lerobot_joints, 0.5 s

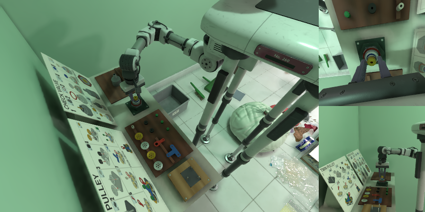R joints 0 93 -80 120 -82 97 -51, 446 358 78, 0 0 -100, 14 99 0, 31. Torso joints 563. Base. Camera -26 678 744, 41 -44 -80, -74 -68 -1
{"j1.pos": 0.0, "j2.pos": 93.3, "j3.pos": -79.5, "j4.pos": 120.0, "j5.pos": -81.6, "j6.pos": 97.3, "j7.pos": -50.9, "grip.pos": 28, "t1.pos": 563.1, "forward.pos": 0.0, "left.pos": 0.0, "turn_left.pos": 0.0}

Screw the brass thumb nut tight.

{"j1.pos": -0.1, "j2.pos": 93.0, "j3.pos": -79.4, "j4.pos": 120.0, "j5.pos": -81.9, "j6.pos": 97.7, "j7.pos": -111.2, "grip.pos": 28, "t1.pos": 563.3, "forward.pos": -0.1, "left.pos": 0.0, "turn_left.pos": 0.0}
